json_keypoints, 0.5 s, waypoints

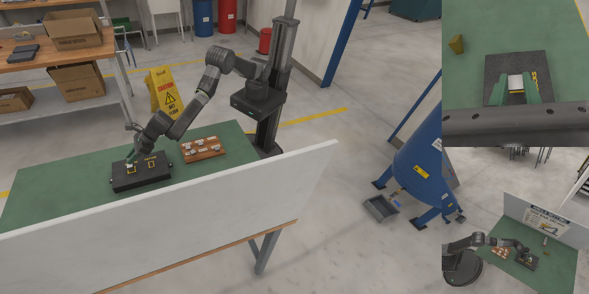R 923 0 110, 64 -32 -70, -44 -90 0, 23. Base. Camera 1087 706 816, -49 -49 -72, -70 71 -1
{"arm": {"points": [845.6, 38.0, 193.9, 932.3, 19.4, 110.3, 913.5, -19.0, 110.3]}, "base": [0.0, 0.0, 0.000]}

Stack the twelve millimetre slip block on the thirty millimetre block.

{"arm": {"points": [857.1, 31.4, 192.1, 934.2, 5.1, 103.4, 925.3, -13.1, 103.4]}, "base": [0.0, -0.3, 0.000]}
